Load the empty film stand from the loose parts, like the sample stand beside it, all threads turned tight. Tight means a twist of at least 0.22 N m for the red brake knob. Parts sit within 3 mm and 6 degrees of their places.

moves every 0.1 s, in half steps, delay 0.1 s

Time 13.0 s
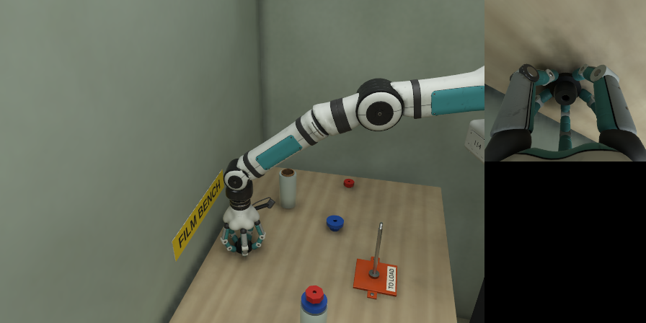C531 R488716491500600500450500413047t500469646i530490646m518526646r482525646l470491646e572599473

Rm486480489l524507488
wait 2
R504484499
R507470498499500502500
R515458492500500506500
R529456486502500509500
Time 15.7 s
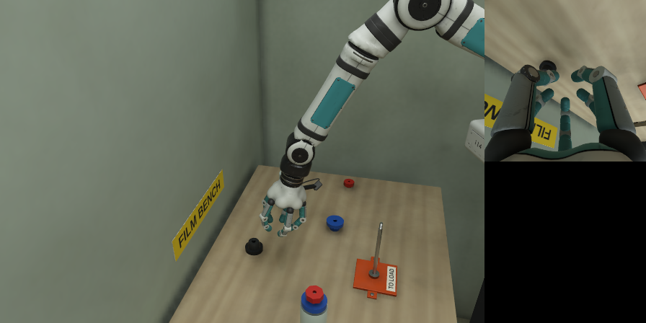C531 R512688478479598503455493411050t500467647i531490646m519526646r481526647l469490647e583543467

R446534534497504482500t500489500i511496500m507510500r493509500l489496500
R441542537497504480500t500492500i509497500r495507500l491497500
R446546534497504480500m503505500l495498500
R456546531497504482500m502502500
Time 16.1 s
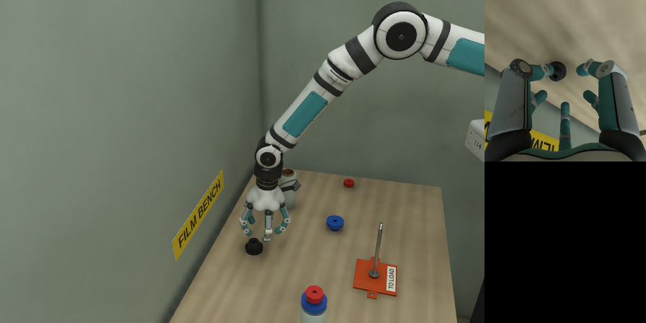C531 R500697485494600501452498413072t500456647i542486646m525535646r474535647l458486647e575562471

R466544523497502489500
R482536511497502495500
R496524501
R502510499500500500500
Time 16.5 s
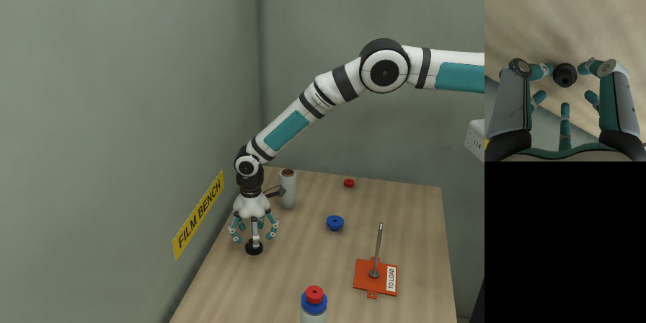C531 R495705488500600499450500413074t500455647i543486646m526536646r474536647l458486647e572577473

hold
hold
R500510500
R499524502502500501500t500502500i499500500m499499500r501498500l502501500
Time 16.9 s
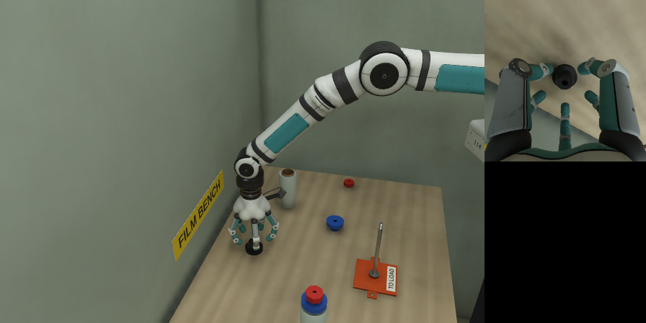C531 R495706488500600500450500413074t500455647i543486646m527536646r474536647l458486647e572578473

R502536501t500504500i496501500m498497500r502497500l504501500
R500538500t500505499i494502499m496495499r504494498l507502498
R502532501t500501500i500500501m499500500r501499500l501501500
R502522501t500501500i499500500m499499500l500501500
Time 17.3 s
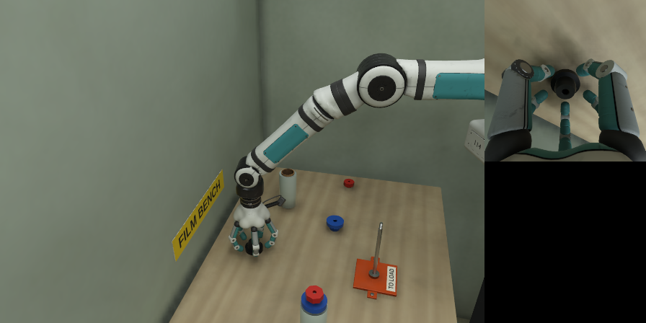C531 R495714488500600500450501413065t500459646i539487646m524533646r477532646l462487646e572585473

R502510501t500500501i500500501l499500501
hold
hold
Rt500503500i497501500m499498500r502498500l503501500
Rt500507500i494502500m497495501r504495500l506502500
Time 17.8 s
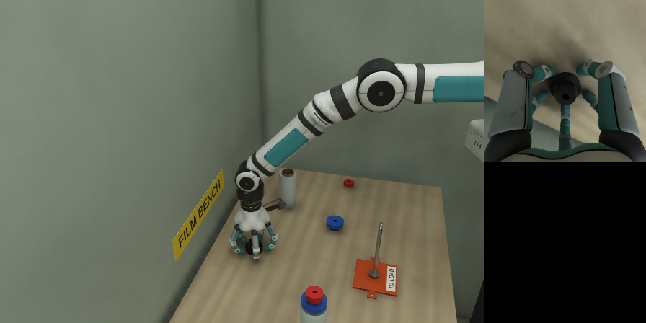C531 R495715489500600500450500413065t500460647i539487647m524533646r476533647l462488647e572587473

Rt500510500i491503500m495493501r506492500l509503500
Ri489504500m494491500r507490500l511503500
Rt500506500i495502500m496495500r503496500l505501500
Rt500501499i500500499m499499499r500500499l505501499
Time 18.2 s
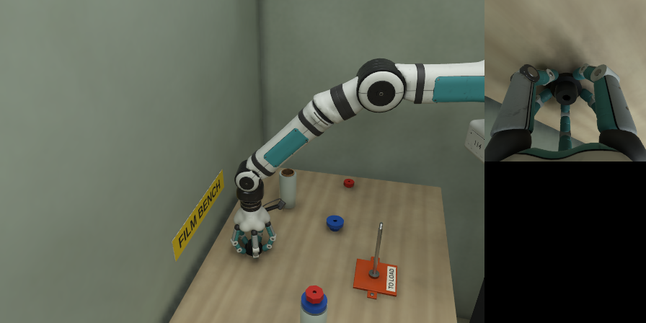C531 R495715488500600500450500413050t500468648i532490648m520528648r480527648l470490647e572587473

Rt500509497i490503496m493491496r506492496l509503496
Rt500515493i481506491m488484491r512484491l517506491
Rt500519491i474508487m484478487r516478487l523508487
Ri475508488
Rl522507489
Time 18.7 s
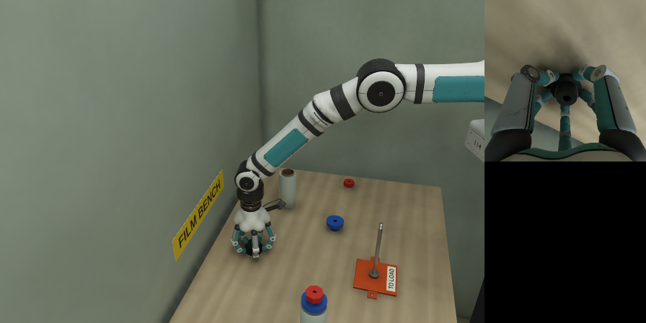C531 R495716488500600500450500413048t500470646i531491646m520527646r481525646l472491646e572587473

Rm485479488r516480488
Ri476507488
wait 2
R504484499
R507466498501498502500
R520450489502498509500
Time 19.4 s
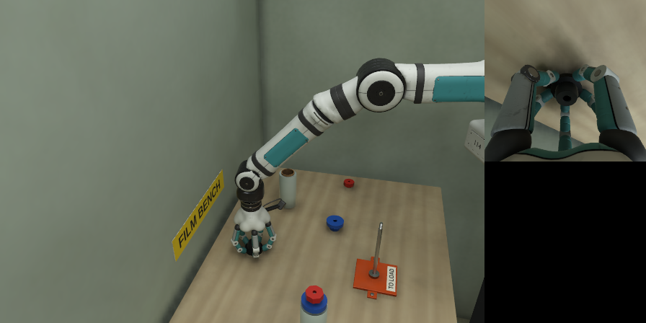C531 R495714488500600500450500413048t500470646i531491646m520527646r481525646l472491646e572583472

R539444480500498513500
R553438474502498515500
R563434468503496518500
R571432464503496518500i475506488r517481488
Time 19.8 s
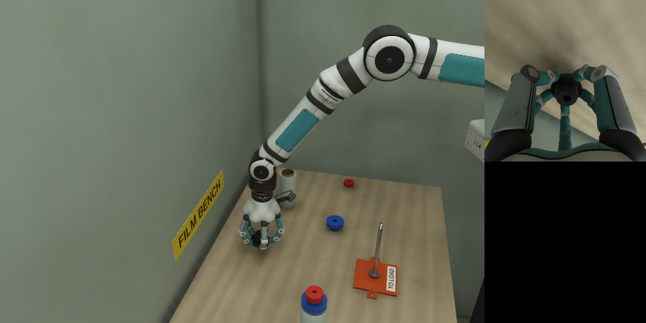C531 R503702484490599502452497412048t500470646i531491646m520527646r481525646l472491646e576558470

R576432460504496516500
R579432458502494513500
R581434459501494511500
R580434461501494504500
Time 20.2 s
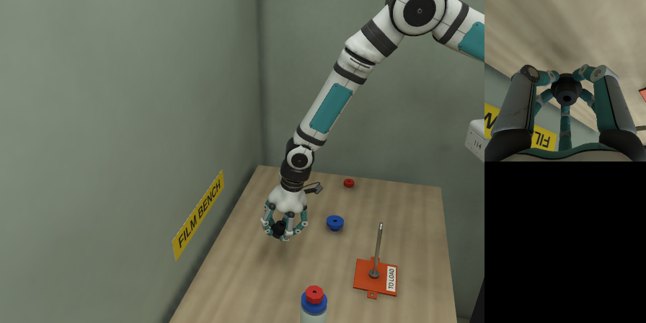C531 R519687475477597504456493410048t500470646i531490646m520527646r482526646l472491646e587537465

R579434458501492498500
R579434458498492493500
R579436458498492487500
R579436458499492483500
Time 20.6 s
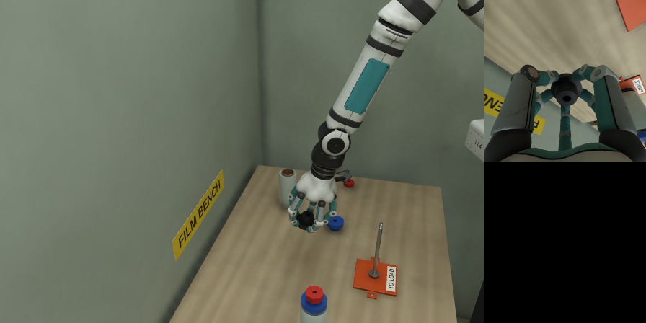C531 R536673466478598502461493408048t500470646i531490646m520527646r482526646l472491646e600521460

R579438458498490479500
R576442460498490477500
R571448464498490479500
R559462469499492481500
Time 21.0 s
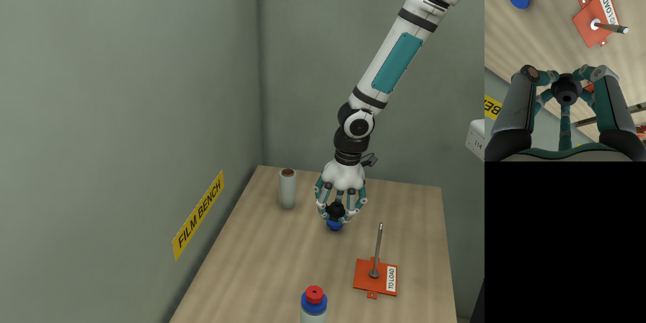C531 R552661457492600501467498406048t500470646i531490646m520527646r482526646l472491646e614511455

R542478479500494487500
R524490488500496494500
R512496495499498496500
hold
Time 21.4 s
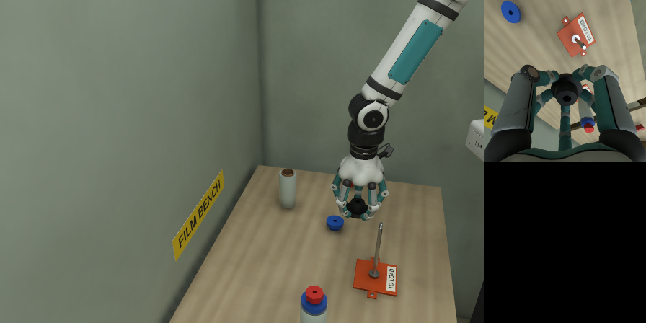C531 R560657453499600501470500404048t500470646i531490646m520527646r482526646l472491646e617509454

hold
Ri476507488m483479488r517481488l521507490
R503498503
hold
R503498503
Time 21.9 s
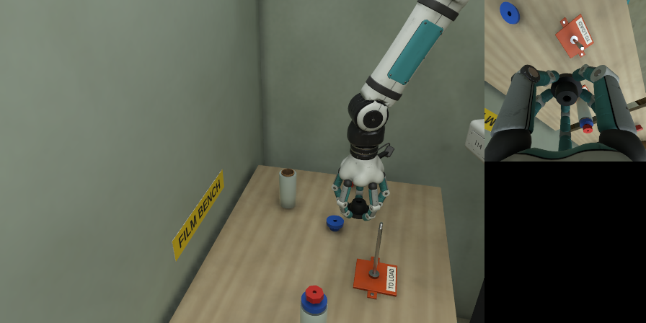C531 R560657453500600500471500404048t500470646i531490646m520527646r482526646l472492646e617510454

R503500503
hold
R501498502
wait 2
B491500500
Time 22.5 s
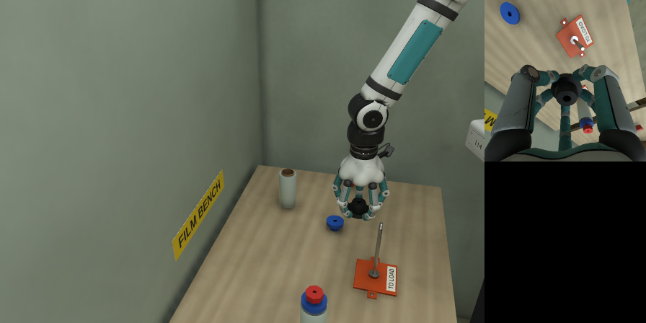C531 R560657453500600500471500404048t500470646i531490646m520527646r482526646l472492646e617510454

B477500500
R510496503 B464500500
B461500500
R504498501499500502500 B469500500
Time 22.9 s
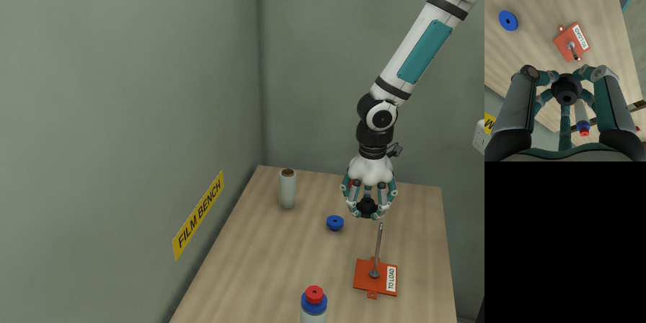C531 R571657454500600500471500404048t500470646i531490646m520527646r482526646l472492646e631509455

R494502500 B486500500
hold
hold
hold
